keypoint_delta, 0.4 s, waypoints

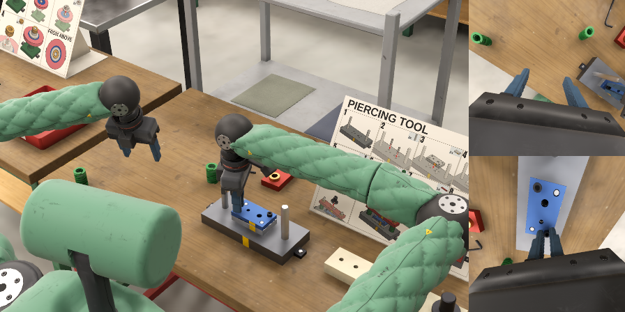R -37 1073 1271, 0 100 0, -25 0 -97, 12. L -264 967 1348, 8 95 29, 96 0 -29, 68. Camera 1149, -3 59 81, 100 4 0

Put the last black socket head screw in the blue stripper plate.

R500502501506499512494499486 L500500500
